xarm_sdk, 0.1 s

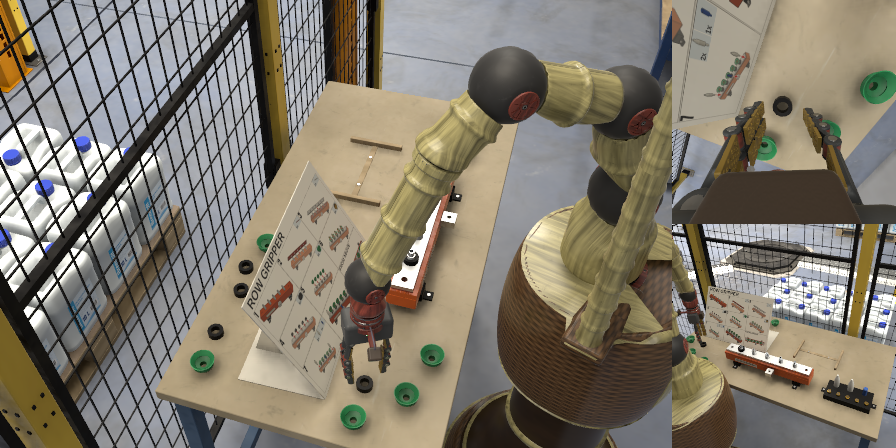R 317 405 890, 1 0 -100, -67 -75 0, 56. Base. Camera -142 1054 2136, 44 -54 -72, -79 -61 -2
arm.set_servo_cartesian([317.2, 405.0, 890.1, -179.8, -0.4, -41.8])
arm.set_gripper_position(359)
base.move(0.0, 0.0, 0.0)

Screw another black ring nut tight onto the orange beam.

arm.set_servo_cartesian([315.9, 409.7, 888.2, -179.5, 0.0, -40.3])
base.move(0.0, 0.1, 0.0)
